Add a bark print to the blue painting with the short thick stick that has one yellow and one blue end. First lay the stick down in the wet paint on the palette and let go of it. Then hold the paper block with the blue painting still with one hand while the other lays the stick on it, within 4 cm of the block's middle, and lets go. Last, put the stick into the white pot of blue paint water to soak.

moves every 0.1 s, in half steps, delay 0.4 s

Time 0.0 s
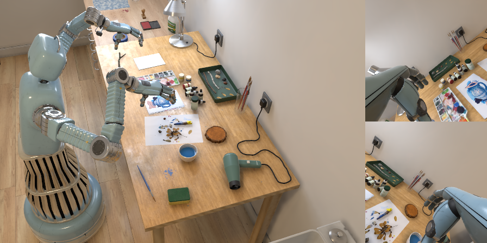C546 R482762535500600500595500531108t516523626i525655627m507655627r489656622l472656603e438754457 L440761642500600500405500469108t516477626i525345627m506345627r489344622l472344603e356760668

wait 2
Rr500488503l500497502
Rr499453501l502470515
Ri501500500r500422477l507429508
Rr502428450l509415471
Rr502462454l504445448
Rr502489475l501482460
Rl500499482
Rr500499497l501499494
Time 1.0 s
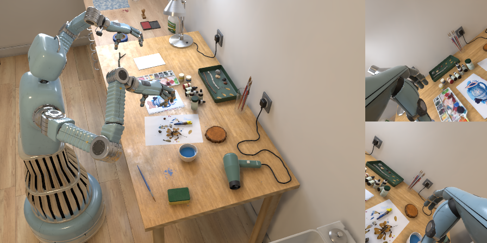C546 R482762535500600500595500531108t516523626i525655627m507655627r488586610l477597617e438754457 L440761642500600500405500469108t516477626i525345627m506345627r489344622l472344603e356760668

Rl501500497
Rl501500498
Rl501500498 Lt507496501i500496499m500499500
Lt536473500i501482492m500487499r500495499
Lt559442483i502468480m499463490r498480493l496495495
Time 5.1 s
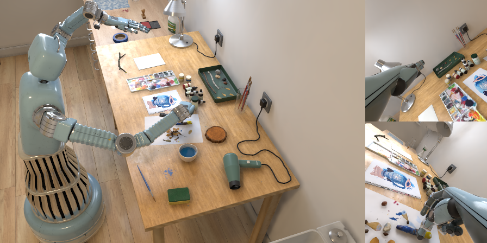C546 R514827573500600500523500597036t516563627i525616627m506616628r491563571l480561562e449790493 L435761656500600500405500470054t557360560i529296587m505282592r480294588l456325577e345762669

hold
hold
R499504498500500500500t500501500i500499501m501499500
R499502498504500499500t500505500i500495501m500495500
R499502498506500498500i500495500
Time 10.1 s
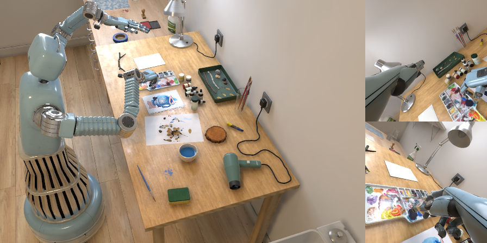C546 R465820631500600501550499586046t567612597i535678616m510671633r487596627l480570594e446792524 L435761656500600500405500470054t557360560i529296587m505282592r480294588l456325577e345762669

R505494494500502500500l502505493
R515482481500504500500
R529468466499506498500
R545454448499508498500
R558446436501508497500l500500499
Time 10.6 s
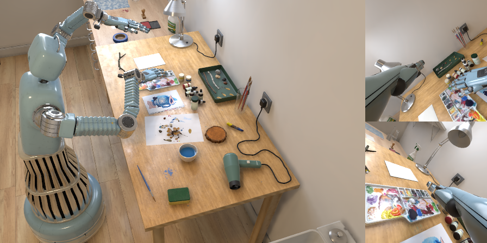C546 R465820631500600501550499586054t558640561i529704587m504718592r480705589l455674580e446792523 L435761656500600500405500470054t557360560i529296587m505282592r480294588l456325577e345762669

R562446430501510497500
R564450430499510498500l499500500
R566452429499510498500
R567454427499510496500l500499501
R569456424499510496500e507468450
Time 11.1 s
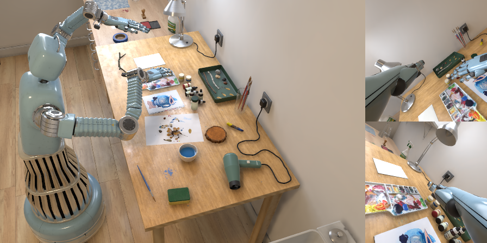C546 R477809618503600502556497583054t557640561i529704587m504718592r480706588l456676577e450787512 L435761656500600500405500470054t557360560i529296587m505282592r480294588l456325577e345762669

R569458424499510498500
R568460422501512497500
R568466422501512496500
R570468422499510496500
R570470422499510498500
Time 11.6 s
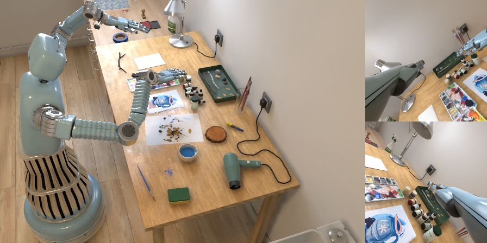C546 R496796598505600501564496577054t557640561i529704587m504718592r480706588l455675577e452779499 L435761656500600500405500470054t557360560i529296587m505282592r480294588l456325577e345762669

R570474422499510498500
R571476419501510496500
R571476419501510496500
R569478420499510496500
R567480425499510496500
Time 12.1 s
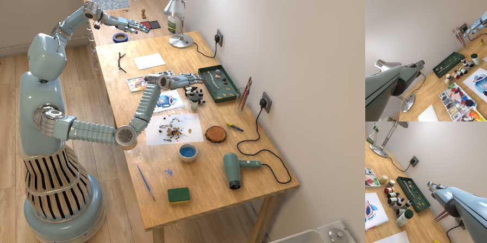C546 R515787577507600501571494571054t557640561i529704587m504718592r480706588l455675577e452774488 L435761656500600500405500470054t557360560i529296587m505282592r480294588l456325577e345762669

R559482433501510497500
R545488448501508497500
R530492468
R512494486499502498500
hold
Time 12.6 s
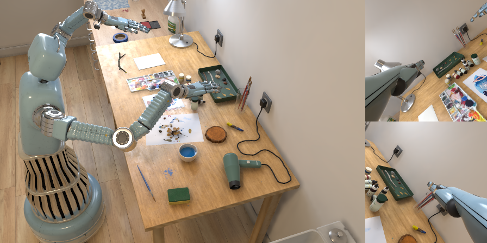C546 R532782557510600500576492565054t557640561i529704587m504718592r480706588l455675577e451771485 L435761656500600500405500470054t557360560i529296587m505282592r480294588l456325577e345762669

hold
hold
Re500488492
Re497474484
R500498500e495466483
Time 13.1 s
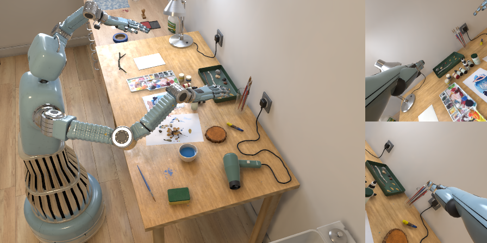C546 R539780549511599500578491562054t557640561i529704587m504718592r480706588l455675577e451769484 L435761656500600500405500470054t557360560i529296587m505282592r480294588l456325577e345762669

Re493464483
Re493462485
R498500501e495460489
Re493462490
Re491462490
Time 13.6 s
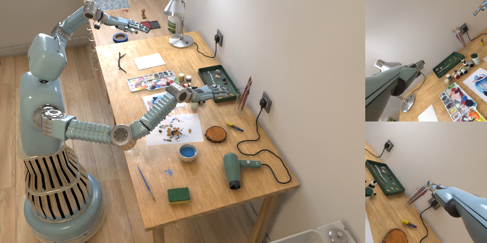C546 R539780549511599500578492562054t557640561i529704587m504718592r480706588l455675577e450762481 L435761656500600500405500470054t557360560i529296587m505282592r480294588l456325577e345762669

Re492462494
R499498498e492468496
Re496478499
hold
hold
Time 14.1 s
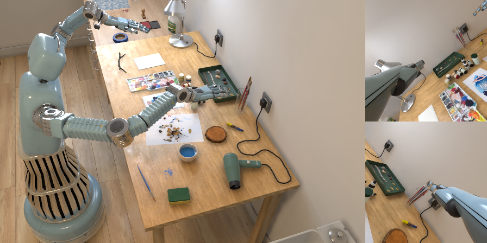C546 R539780550511599500578492562054t557640561i529704587m504718592r480706588l455675577e449753479 L435761656500600500405500470054t557360560i529296587m505282592r480294588l456325577e345762669

hold
R500502500
R500508500e504518499 L500508500
R500520500e510540497 L502520499e501514502
R503534501e513556496 L503532501e501524502
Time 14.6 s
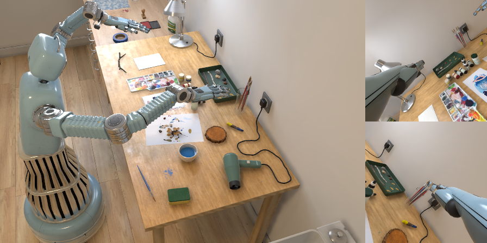C546 R539780549511599500578491562054t557640561i529704587m504718592r480706588l455675577e448748479 L435761656500600500405500470054t557360560i529296587m505282592r480294588l456325577e345762669

R502542499498500501500e515564495 L503538501501500502500e503534503
R500550500e515568493 L500546500e506544505
R500550500e514564491 L500548500e504548505
R500548500501500502500e514560491 L500548500498500501500e506550505
R500546500e515560493 L500546500e510550505
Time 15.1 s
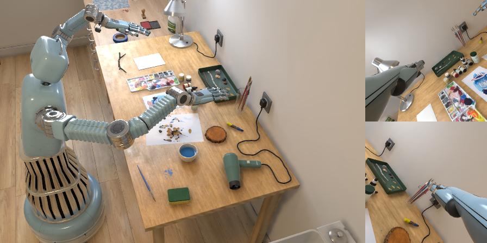C546 R540788549511599500578492562054t557640561i529704587m504718592r480706588l455675577e450760478 L436768656499600500405499470054t557360560i529296587m505282592r480294588l456325577e346768670

R502546499e515562493 L500546500e513554507
R500544500e515562493 L499544498e514552506
R500542500e513560494 L500542500e514550506
R499538498e513552494 L500538500e514546506
R498542501e513554494 L500542500e514550506
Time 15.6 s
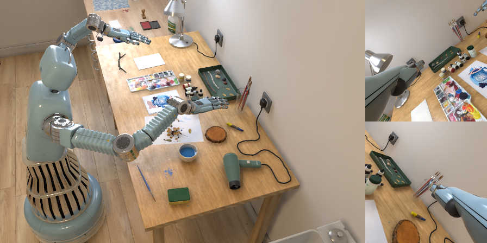C546 R540802550510600500578493562054t557640561i529704587m504718592r480706588l455675577e454777475 L436781656499600499405499470054t557360560i529296587m505282592r480294588l456325577e348783671

R498540501e513556494 L500542500501500502500e514548506
R500542500e513556494 L500542500e514550506
R499538498e513556496 L497540499e516550505
R498538501e513554496 L497538499e514548506
R498540501e513554496 L497540499e514550506
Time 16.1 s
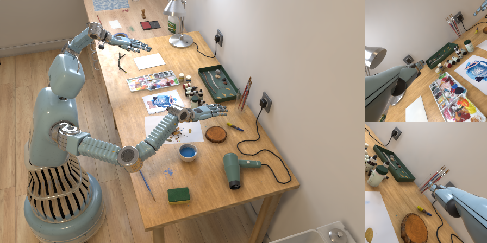C546 R540813550510600500578493562054t557640561i529704587m504718592r480706588l455675577e458793473 L437793657499600499405499470054t557360560i529296587m505282592r480294588l456325577e352797673

R497540499e513556496 L497540499e516552505
R499536498e513556496 L498538501500500500500e516548505
R497532499500500500500e514556498 L497534499e514544506
R498526501e515554500 L497528499500500500500e514538506
R497516499499500498500e513544502 L497518499e512528505
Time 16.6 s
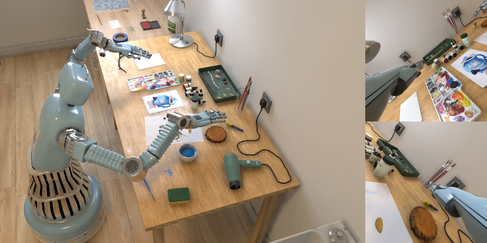C546 R540825550510600500578492562054t557640561i529704587m504718592r480706588l455675577e461809472 L436804656499600499405499470054t557360560i529296587m505282592r480294588l456325577e356812675

Re508528504 L496506499500500500500
R496496499
L497500499
R500504500
hold
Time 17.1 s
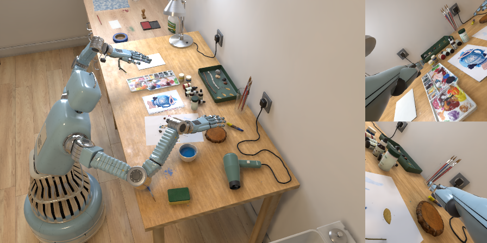C546 R540830549511599500578491562054t557640561i529704587m504718592r480706588l455675577e464820472 L436811656500600499405499470054t557360560i529296587m505282592r480294588l456325577e359820676

hold
Re499492498
Re495472489
Re491458484
Re488454483
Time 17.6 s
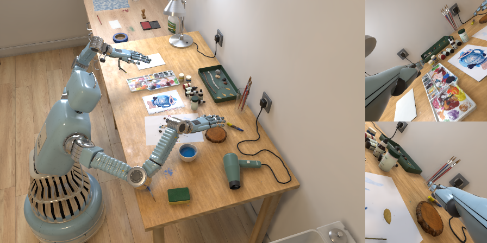C546 R539830549511599500578492562054t557640561i529704587m504718592r480706588l455675577e465821472 L435811656500600499405499470054t557360560i529296587m505282592r480294588l456325577e359820676

Re487454485
Re488456489
Re489458493
Re490462495
Re491464497
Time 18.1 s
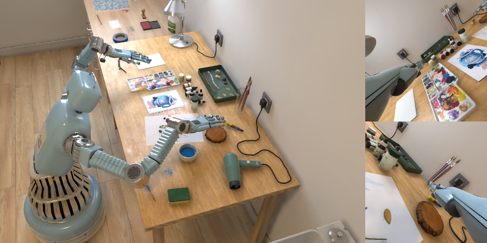C546 R539830549511599499578492562054t557640561i529704587m504718592r480706588l455675577e462811469 L435811656500600499405499470054t557360560i529296587m505282592r480294588l456325577e359820676

Re488462495
Re491464499
hold
hold
hold
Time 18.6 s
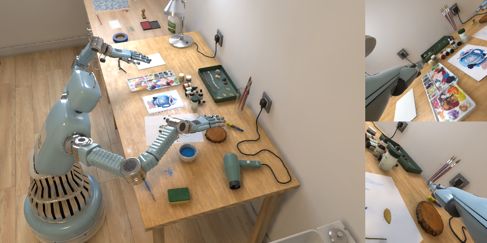C546 R539830549511599499578492562054t557640561i529704587m504718592r480706588l455675577e459800467 L435811656499600500405499470054t557360560i529296587m505282592r480294588l456325577e359820676

hold
R518504503
R537510505
R559516509e525506538
R574516510
R581518510501500497500
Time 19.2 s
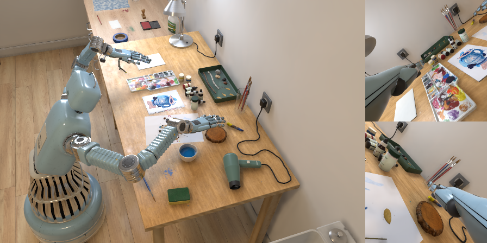C546 R539830549511599500578492562054t557640561i529704587m504718592r480706588l455675577e458798467 L435811656500600499405499470054t557360560i529296587m505282592r480294588l456325577e359820676

R576518510
R559514507
R539508505
R521504500
hold
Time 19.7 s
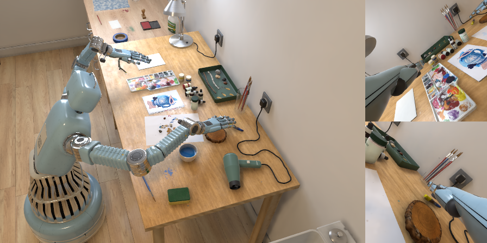C546 R558835552510599500578492562054t557640561i529704587m504718592r480706588l455675577e468802483 L435811656500600500405500470054t557360560i529296587m505282592r480294588l456325577e360821676

R500500500
hold
R500502500
R500514500
R498526501503500501500
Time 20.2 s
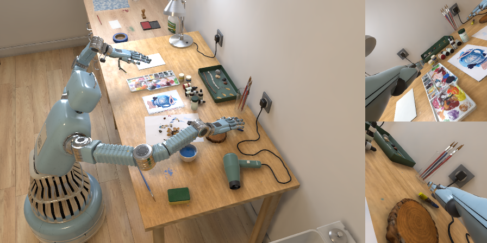C546 R565837553511599500578491562054t557640561i529704587m504718592r480706588l455675577e470804488 L435811656500600499405499470054t557360560i529296587m505282592r480294588l456325577e360820676

R500532500
R499530498
R500524500
R500520500
R498512501501500502500
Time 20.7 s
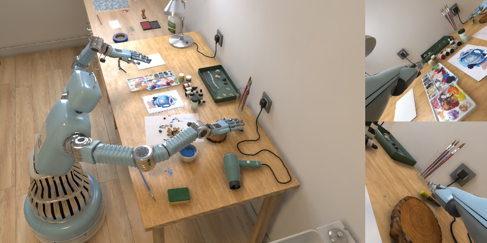C546 R565841553511599501578491562054t557640561i529704587m504718592r480706588l455675577e470807487 L435811656500600499405499470054t557360560i529296587m505282592r480294588l456325577e360820676

hold
Rr501500501
hold
R497500499
R490500501
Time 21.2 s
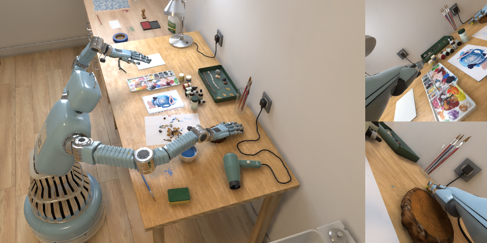C546 R565846553510599502578491562054t557640561i529704587m504718592r480706587l455675577e470809487 L435811656500600499405499470054t557360560i529296587m505282592r480294588l456325577e360820676

R483502505499500498500e493488485
R480500508
R476500510
R469500516
R463500522
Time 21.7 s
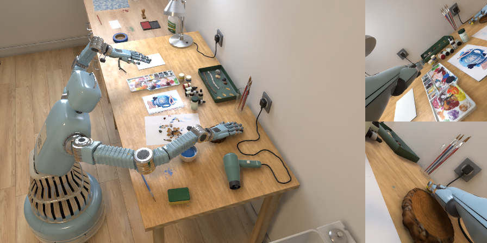C546 R564846553510599502578491562054t557640561i529704587m504718592r480707587l455675577e469808485 L435811656500600499405499470054t557360560i529296587m505282592r480294588l456325577e360820676

R460498527
R460498525
R460498525
R460500527
R462500526
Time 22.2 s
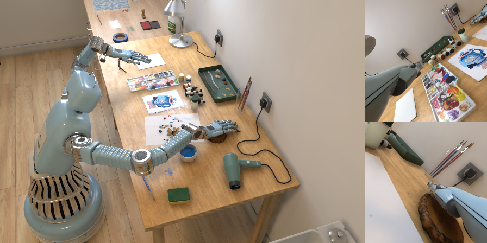C546 R556847558511599501578490562054t557640561i529704587m504718592r481706588l455675577e468805481 L435811656499600499405499470054t557360560i529296587m505282592r480294588l456325577e360820676

R462500525
R462498526500504500500
R464498526498508501500e500486508
R467500527499514503500
R468500525501520502500
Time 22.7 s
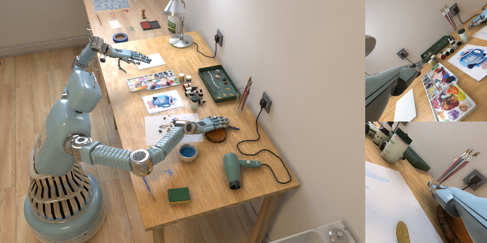C546 R545847565511599501578490561054t557640561i529704587m504718592r481706588l455675577e467804480 L435811656499600499405499470054t557360560i529296587m505282592r480294588l456325577e359820676

R468500525501524502500
R468498527500524500500
R470498526500522500500
R470500526500522500500
R472500523500520500500
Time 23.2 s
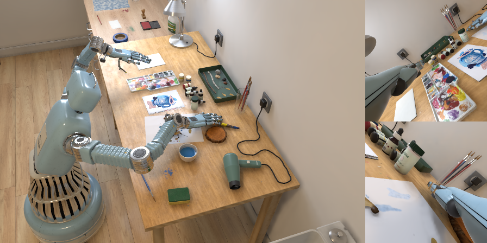C546 R536847572511599500586491550054t557640561i529704587m504718592r481706588l455675577e468802484 L435811656499600499405499470054t557360560i529296587m505282592r480294588l456325577e360820676

R477498520498518501500
R487498510498510501500
R495500504
hold
hold
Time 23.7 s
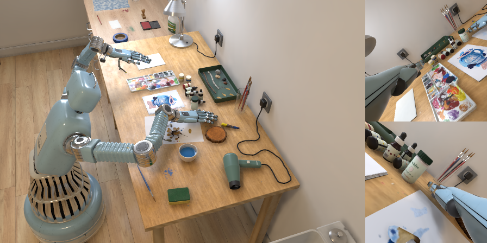C546 R528846579511599498595490531054t557640561i529704587m504718592r481706588l455675577e471801494 L435811656499600500405499470054t557360560i529296587m505282592r480294588l456325577e360820676

R506486498499500503500
R515470493495500504500
R526452483491500505500e494470508
R541446470487500506500
R554452452485500507500
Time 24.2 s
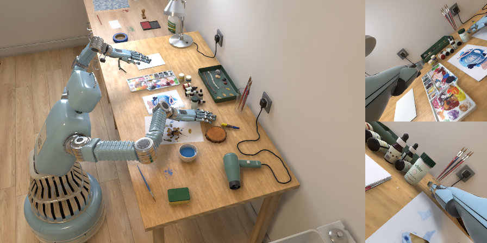C546 R527846580510599497596491528054t557640561i529704587m504718592r481706588l455675577e471801495 L435811656500600499405499470054t557360560i529296587m505282592r480294588l456325577e360820676

R563468439485500507500
R566478429485500505500
R565484427485500505500
R565492427485500505500e499494504
R560500431485500505500
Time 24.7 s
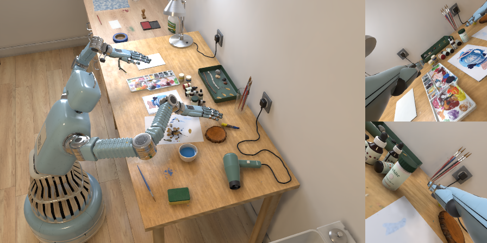C546 R538835571504599486596500528054t557640561i529704587m504718592r481706588l455675577e470795496 L435811656500600499405499470054t557360560i529296587m505282592r480294588l456325577e359820676

R545516450489500504500
R528538470492502500500
R513540488
R503528497499500498500
R500514500
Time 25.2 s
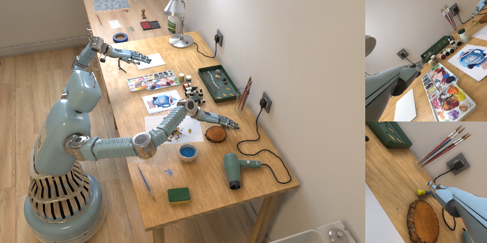C546 R555832551497596473595511528054t557640561i529704587m504718592r481706588l455675577e470795497 L435811656500600499405500470054t557360560i529296587m505282592r480294588l456325577e359820676

R499506504
R501500516
R501498529
R500498534
R497498537
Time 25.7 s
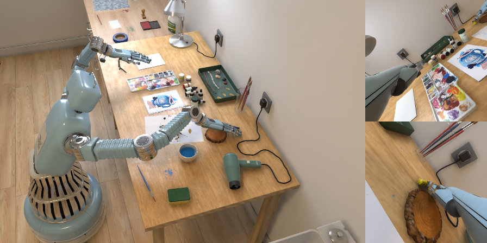C546 R558840549497596471595512528054t557640561i529704587m504718592r481706588l455675577e471798497 L435811656500600499405499470054t557360560i529296587m505282592r480294588l456325577e359820676

R492498536500498500500
R485498534
R480496529498498501500
R474494525496498501500
R469494520497498503500e497486505
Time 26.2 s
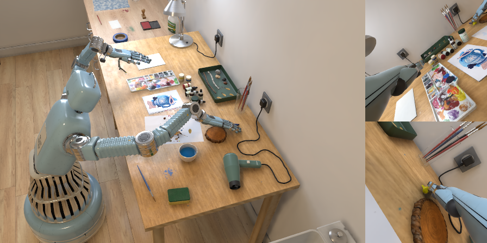C546 R558840556497596471595512528054t557640561i529704587m504718592r481706588l455675577e471799504 L435811656500600500405499470054t557360560i529296587m505282592r480294588l456325577e359820676

R466496519497498503500e496484501
R467496515497498503500
R473496513497498503500
R483496507
hold
